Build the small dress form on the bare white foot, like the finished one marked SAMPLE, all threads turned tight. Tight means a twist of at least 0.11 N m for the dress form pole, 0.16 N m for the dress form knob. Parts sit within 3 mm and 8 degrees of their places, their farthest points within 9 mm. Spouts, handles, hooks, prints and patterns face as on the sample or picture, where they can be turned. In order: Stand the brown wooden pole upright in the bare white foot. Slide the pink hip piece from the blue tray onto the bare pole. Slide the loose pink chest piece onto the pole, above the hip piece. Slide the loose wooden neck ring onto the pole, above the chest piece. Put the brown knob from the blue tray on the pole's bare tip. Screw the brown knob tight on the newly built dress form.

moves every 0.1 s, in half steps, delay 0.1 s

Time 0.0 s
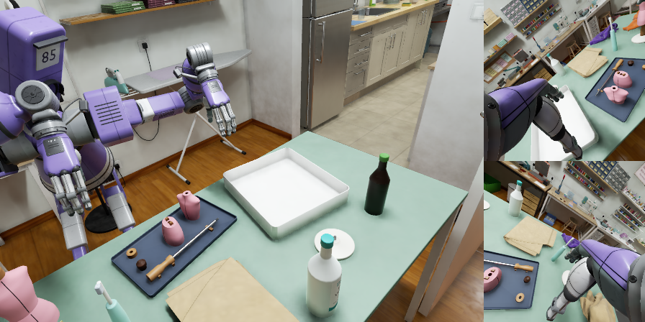C533 R399597381500600500547500412096t515488623i521606624m504606625r487607622e320560369 L470601460500600500453500588096t515512623i521394624m504394625r487393622e439604530

hold
R500494500 L500496500
R500482502e500490500 L500484502e508498490
R500466502e500478502 L498466502e511490484
R500452502e500466504 L500452500e515476481
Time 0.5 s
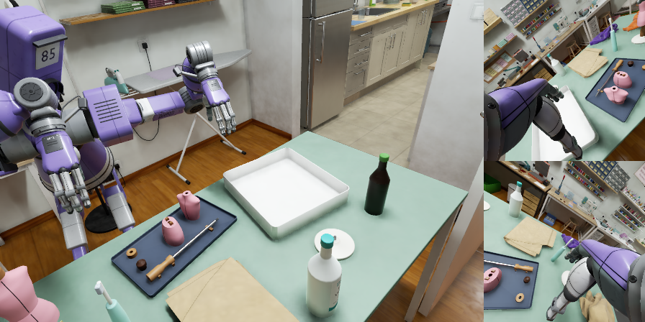C533 R399594381500600500547500412096t515488623i521606624m504606625r487607622e320559370 L470599460500600500453500588096t515512623i521394624m504394625r487393622e439604530

R498444500498500500500e500460508 L500444500500500500500e515466481
R500448500e498460508 L500448500e513466484
R500460500500500500500e498466506 L500460500e506470490
R500468500e498470504 L500466500e502472494
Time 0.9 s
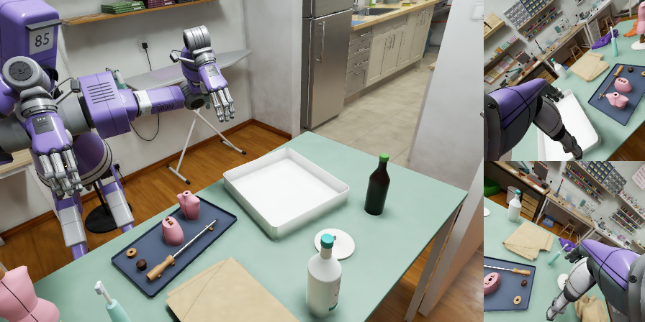C533 R399584381500600499547499412096t515488623i521606624m504606625r487607622e320551371 L470588460500600499453501588096t515512623i521394624m504394625r487393622e442597526

R500466500e498468504 L500464500e502470494
R500460500e498464504 L500460500e504466492
R500456500e500462506 L500458498e504464492
R500458500e500462504 L500458498e504466492
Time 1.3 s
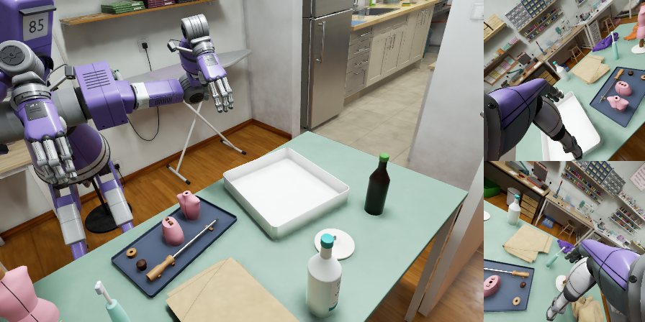C533 R399576381500600499547499412096t515488623i521606624m504606625r487607622e319545372 L470580460500600500453500589096t515512623i521394624m504394625r487393622e443591524

R502464498e498464504 L500462500e502468492
R502474498e498468502 L500472500e500476492
L502488498e502490490
hold
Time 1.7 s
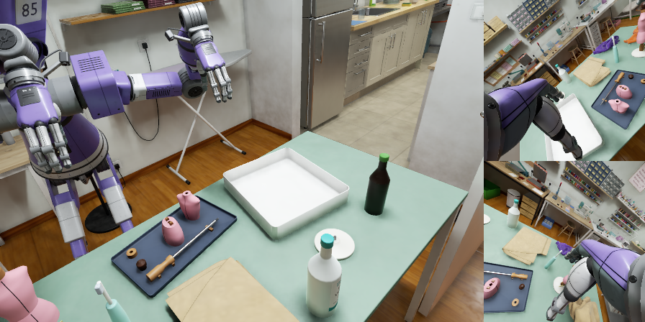C533 R399570381500600499547499412096t515488623i521606624m504606625r487607622e319537373 L470574460500600500453500588096t515512623i521394624m504394625r487393622e444584523

R500504498502500500500
R500498500
hold
hold
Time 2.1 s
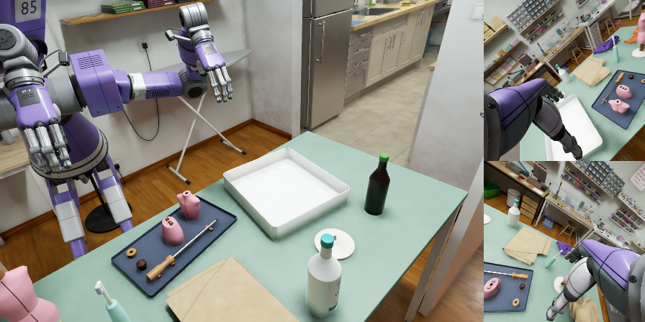C533 R399570381500600500547500412096t515488623i521606624m504606625r487607622e319537372 L470573460500600500453500589096t515512623i521394624m504394625r487393622e444585522

R500498500 B500501500
B501503500
B501506500
B502509501
B502512501
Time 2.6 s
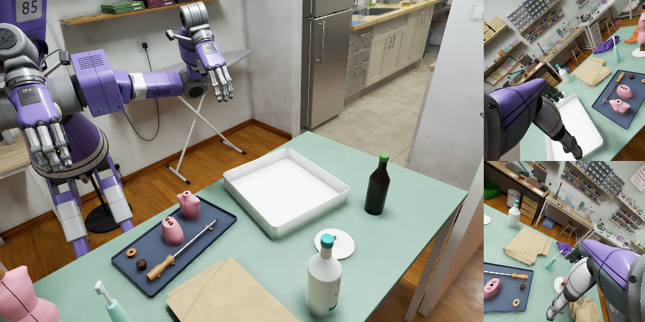C533 R400569381501600500547500412096t515488623i521606624m504606625r487607622e320537373 L471573460500600500453500589096t515512623i521394624m504394625r487393622e445585522

B503515501
B503517501
B504519502
B504521502
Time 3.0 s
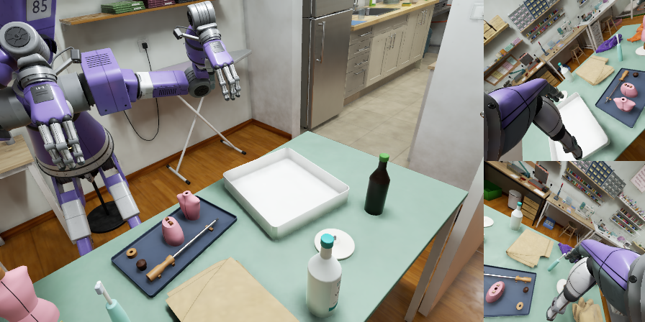C533 R406569383501600500547500412096t515488623i521606624m504606625r487607622e326537374 L477573462500600500453500588096t515512623i521394624m504394625r487393622e451585524

B505524502
B505526502
B506528502
B506530502
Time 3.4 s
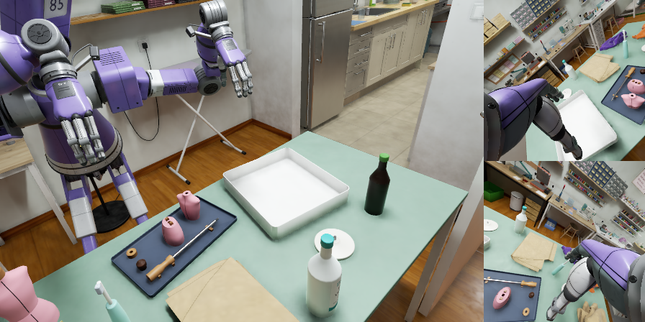C533 R415569386501600500548500412096t515488623i521606624m504606625r487607622e336537377 L486573466500600500453500588096t515512623i521394624m504394625r487393622e460585528

B506533502
B506535502
B507536503
B508536503
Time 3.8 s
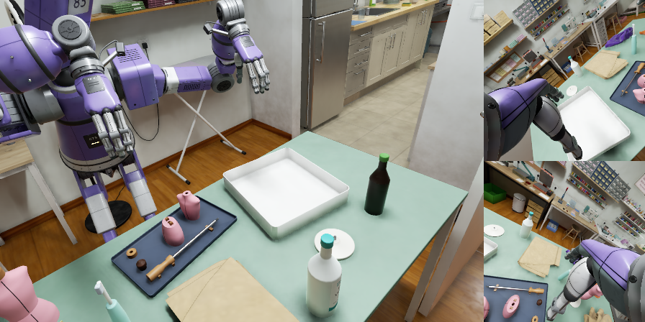C533 R427569390501600500548500412096t515488623i521606624m504606625r487607622e349537381 L497573470500600500452500588096t515512623i521394624m504394625r487393622e472585533

B508538503
B508539503
B508540503
B508542503
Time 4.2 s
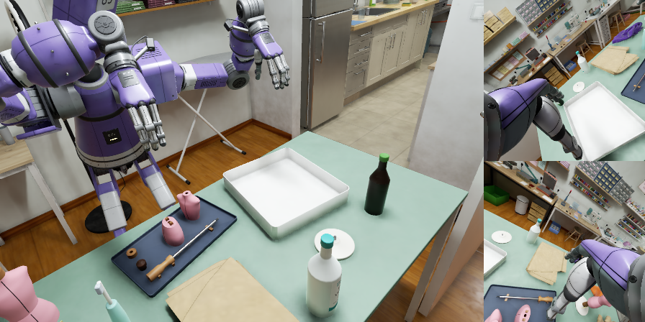C533 R443569395500600500549500413096t515488623i521606624m504606625r487607622e365537386 L513573476500600500452500587096t515512623i521394624m504394625r487393622e487585538

B508542503
B508543503
B508543503
B508542503
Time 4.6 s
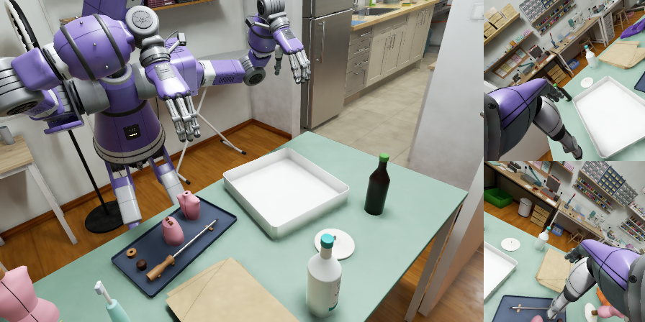C533 R460569401501600500549500413096t515488623i521606624m504606625r487607622e383537391 L529573483500600500451500587096t515512623i521394624m504394625r487393622e503585545

B508542503
B508542503
B508542503
B508541503
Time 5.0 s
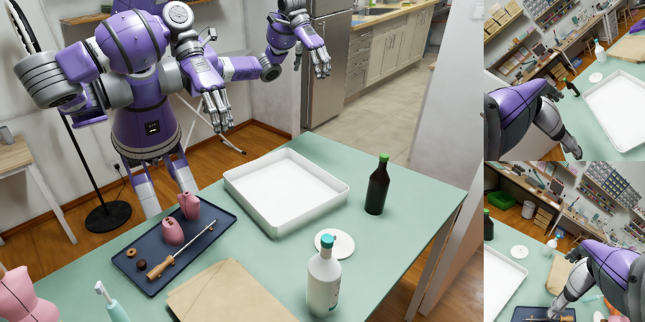C533 R480569408500600500550500414096t515488623i521606624m504606625r487607622e400537397 L548573491500600500450500587096t515512623i521394624m504394625r487393622e520585552

B508540503
B508539503
B508539503
B507538503
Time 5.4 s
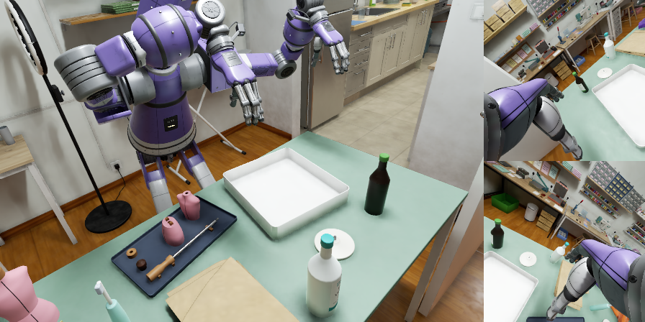C533 R495569414500600500551500414096t515488623i521606624m504606625r487607622e417537403 L562573497500600500449500586096t515512623i521394624m504394625r487393622e535585558

B507536503
B507534502
B507532502
B506530502
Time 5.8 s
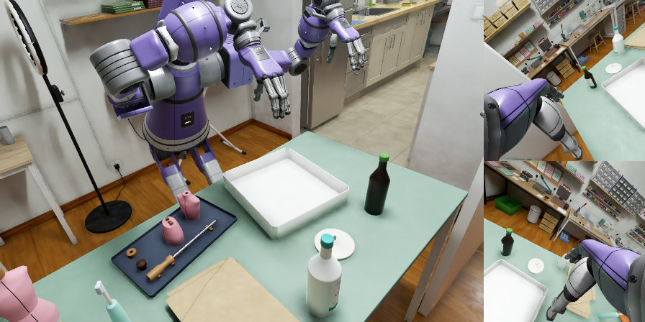C533 R510569420500600500552500414096t515488623i521606624m504606625r487607622e433537408 L577573503500600500449500586096t515512623i521394624m504394625r487393622e549585564

B505529502
B505527502
B505524502
B504522502
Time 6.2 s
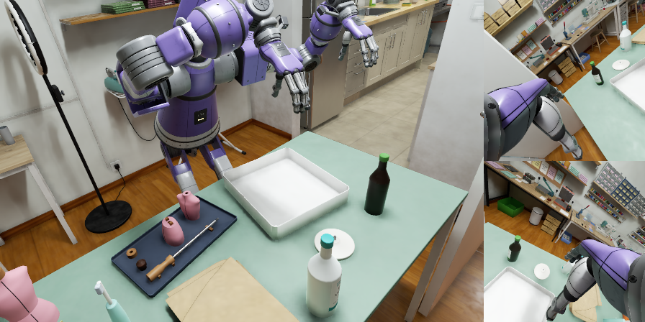C533 R524569425500600500552500415096t515488623i521606624m504606625r487607622e445537412 L590573509500600500448500585096t515512623i521394624m504394625r487393622e560585569

B504519501
B503517501
B503514501
B502512501
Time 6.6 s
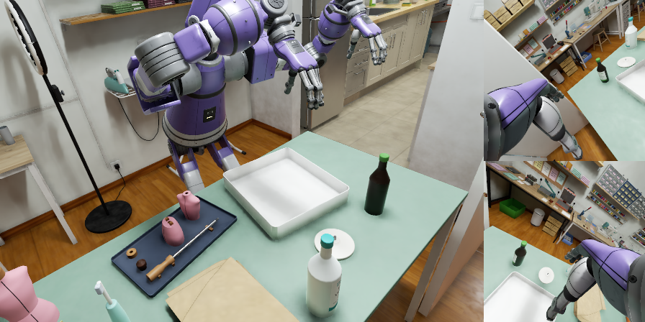C533 R532569428500600500553500415096t515488623i521606624m504606625r487607622e453537415 L598573512500600500448500585096t515512623i521394624m504394625r487393622e568585572

B502509501
B501507501
hold
hold
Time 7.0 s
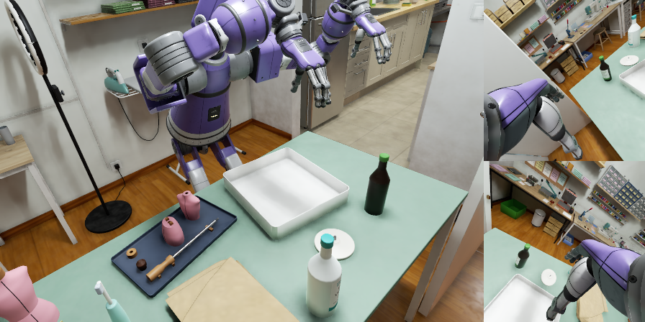C533 R536569430500600500553500415096t515488623i521606624m504606625r487607622e457537416 L602573514500600500447500585096t515512623i521394624m504394625r487393622e572585574

hold
hold
R500502502502500500500
R502506504506498498500
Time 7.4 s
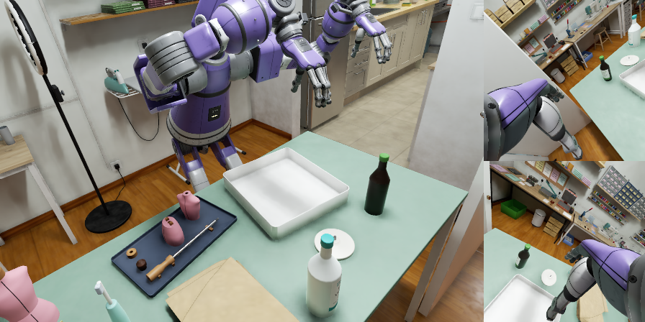C533 R536569430500600500553500415096t515488623i521606624m504606625r487607622e457537416 L602573514500600500447500585096t515512623i521394624m504394625r487393622e572585574

R500510510514498497500
R497516516522496495500e484512487
R497520524532496493500e479516483
R495522532542496492500e471522479
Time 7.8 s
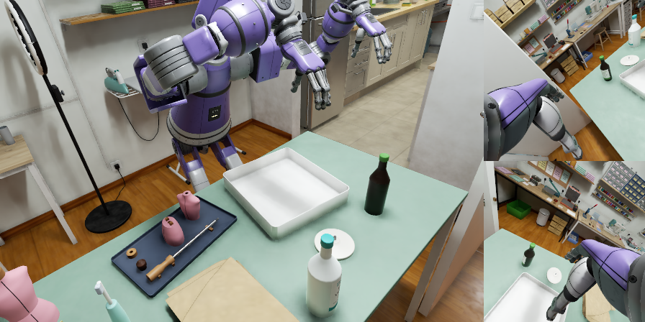C533 R536571432502600507554505416096t515488623i521606624m504606625r487607622e456539415 L602573514500600500447500585096t515512623i521394624m504394625r487393622e572585574

R494520540552496488500e467532475
R492516548559496486500e461538473
R488506554569500483500e453546470
R486490556577504483500e447546472
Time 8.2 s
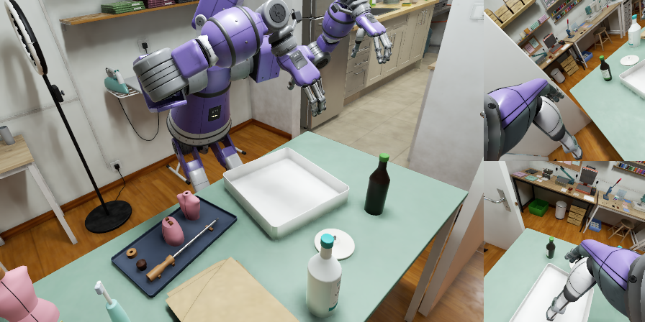C533 R536575442509590543558530424096t515488623i521606624m504606625r487607622e449545410 L602573514500600500447500585096t515512623i521394624m504394625r487393622e572585574

R482474553587508481500e439556472
R480454545593512479500e433556475
R477436529601518480500e425560479
R476418507607524480500e423564485
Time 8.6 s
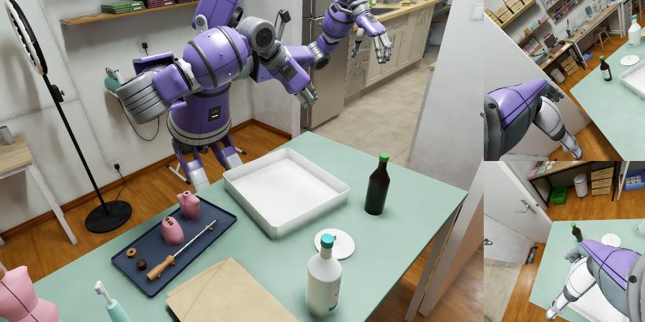C533 R533569454522550584561560448096t515488623i521606624m504606625r487607622e438555405 L602573514500600499447500585096t515512623i521394624m504394625r487393622e572585574

R475408477611530484500e416566491
R470402445617536486500e410562499
R467408411619542488500e406558506
R461422374622548493500e401554516
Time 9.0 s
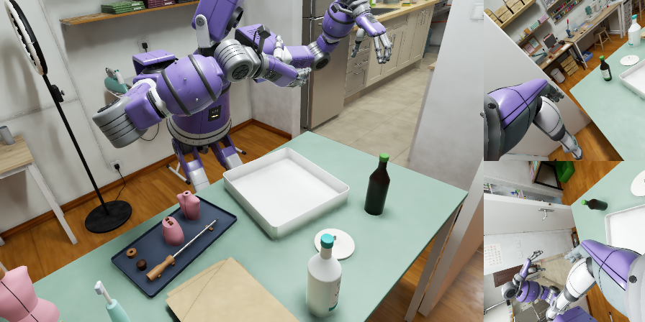C533 R528548451543476587563577491096t515488623i521606624m504606625r487607622e421567403 L602573514500600500447500585096t515512623i521394624m504394625r487393622e572585574

R454448344624552497500e401548524
R445482322626556501500e399542532
R433528313624558505500e402534538
R419566311624562511500
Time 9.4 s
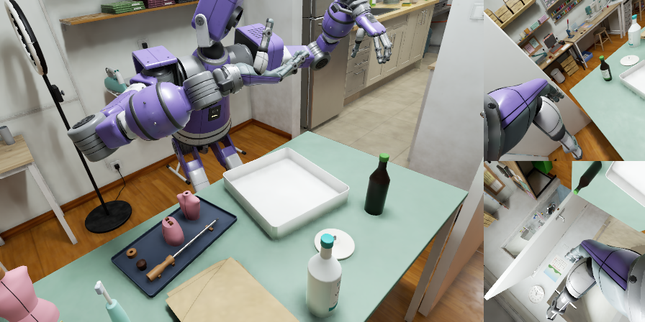C533 R521535424561427531568568527096t515488623i521606624m504606625r487607622e401577407 L602573514500600500447500585096t515512623i521394624m504394625r487393622e572585574

R404606328617564516500
R388638352615566520500
R372664385613566526500e420490557
R361680425609564530500e428480557
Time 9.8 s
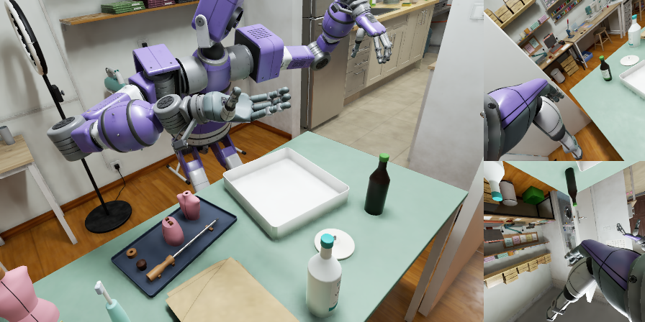C533 R504551383560445442580543542096t515488623i521606624m504606625r487607622e382579417 L602573514500600500447500585096t515512623i521394624m504394625r487393622e572585574

R361676465605560526500
R380646489604554506500
R406614502601554486500
R422594509595556476500
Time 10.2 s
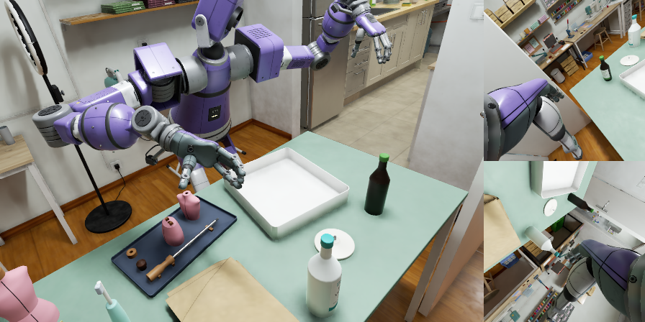C533 R475589369528515405590529532096t515488623i521606624m504606625r487607622e369574428 L602573514500600500447500585096t515512623i521394624m504394625r487393622e572585574

R429580517585556475500
R435566522577556475500
R441554526569556477500
R445548526563554480500
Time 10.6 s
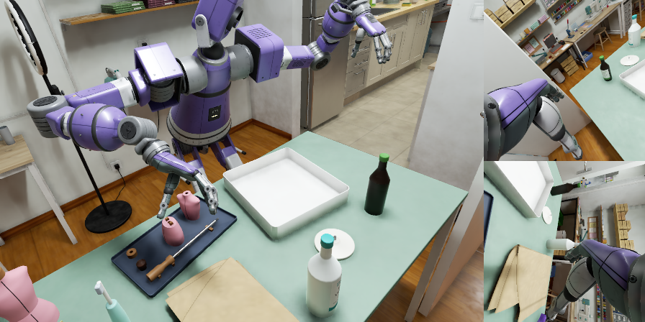C533 R456611373500574432600498498096t515488623i521606624m504606625r487607622e364570433 L602573514500600500447500585096t515512623i521394624m504394625r487393622e572585574

R453538526555550482500
R459532524549548484500
R467524523541542488500
R471520521536536489500
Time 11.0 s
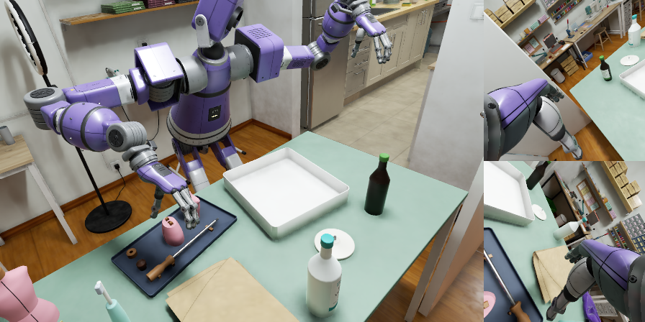C533 R446620379493595468592493460096t515488623i521606624m504606625r487607622e361566437 L602573514500600500447500585096t515512623i521394624m504394625r487393622e572585574

R477514517528530491500
R482510511522524493500
R488506508514516497500
R494504504508510498500
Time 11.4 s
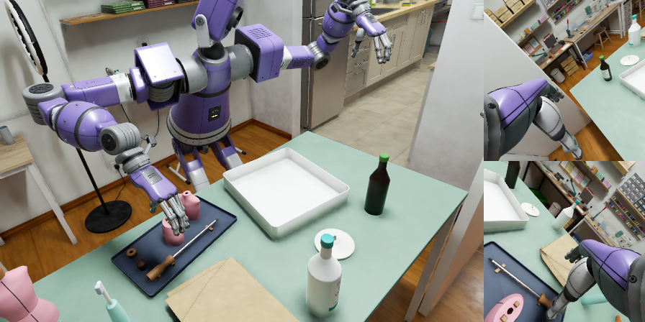C533 R441624384495599491580498440096t515488623i521606624m504606625r487607622e360564440 L602573514500600500447500585096t515512623i521394624m504394625r487393622e572585574

hold
hold
R500500500
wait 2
Rr500499500
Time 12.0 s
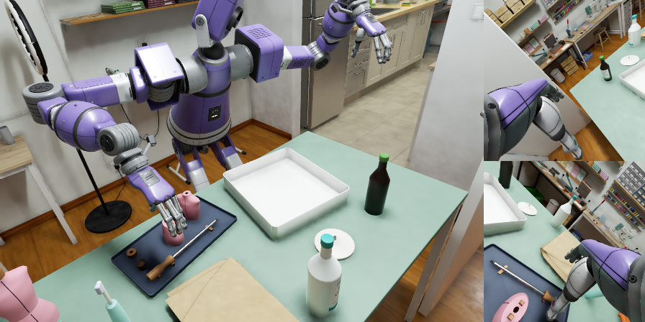C533 R440624385495600495577500436096t515488623i521606624m504606625r487607622e360563440 L602573514500600500447500585096t515512623i521394624m504394625r487393622e572585574

Ri501500500m501500500r500480501
Ri502500500r501448487
Ri502500500m502500500r502437457
Rr502457447
Rr502485460
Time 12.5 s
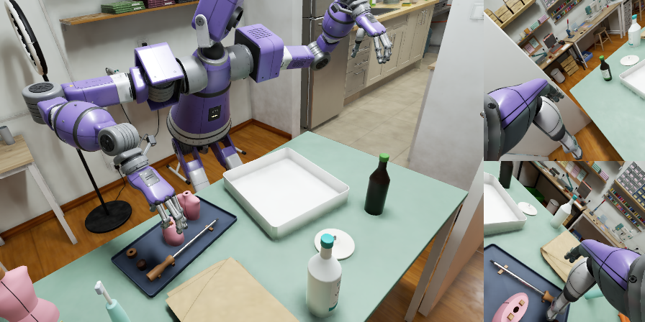C533 R440624385495600495577500436096t515488623i522605624m505606625r488568617e360563440 L602573514500600500447500585096t515512623i521394624m504394625r487393622e572585574

Rr501498486
Rr500500495
R500502500t500503501i501494501m500497500r500501497
R500510500t500508501i501489501m500492500
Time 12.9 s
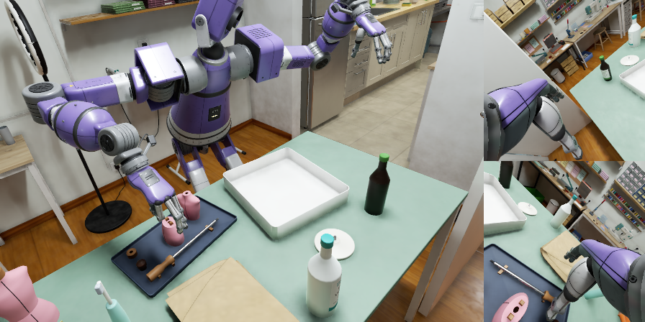C533 R440624385495600495577500436096t515488623i523606624m506606625r490539569e360563440 L602573514500600500447500585096t515512623i521394624m504394625r487393622e572585574

R500522502t500512501i500486501m500488500
R500544502t500512500i500488500m500488500
R500560500500498500500t500511500i500489500m500488500
R502570500t500512500i500489500m500488500
